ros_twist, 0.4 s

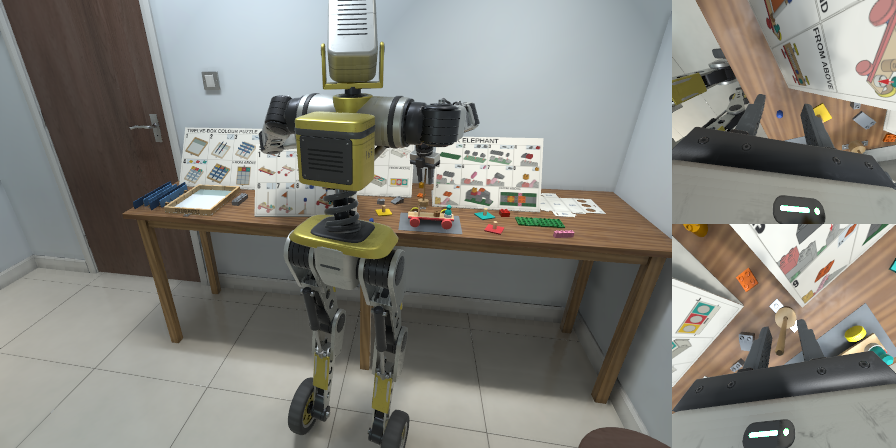R 602 -82 116, 20 -5 -98, -28 -96 -1, 36. L 377 157 140, 0 0 -100, 96 -28 0, 51. Base. Camera -889 -400 643, 81 40 -44, 43 -90 -3

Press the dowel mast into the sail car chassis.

right_twist: {linear: {x: -0.001, y: 0.001, z: -0.020}, angular: {x: -0.02, y: -0.01, z: 0.00}}
right_gripper: {position: 0.036}
left_twist: {linear: {x: 0.000, y: 0.000, z: 0.000}, angular: {x: 0.00, y: 0.00, z: 0.00}}
left_gripper: {position: 0.051}
cmd_vel: {linear: {x: 0.000, y: 0.000}, angular: {z: 0.000}}
